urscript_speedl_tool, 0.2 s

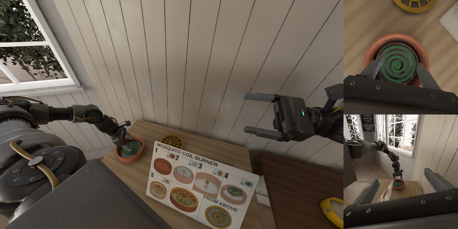R 224 205 261, -93 7 35, 32 -30 90, 110. L -264 606 445, 40 91 8, 20 0 -98, 81. Camera 693, 0 64 77, 100 0 0

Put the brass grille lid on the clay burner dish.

speedl(in_tool([0.000, 0.000, 0.000, 0.00, 0.00, 0.00]), a=5) # right
rq_move(0) # right
speedl(in_tool([0.201, 0.007, -0.070, 0.11, 0.12, -0.17]), a=5) # left
rq_move(126) # left
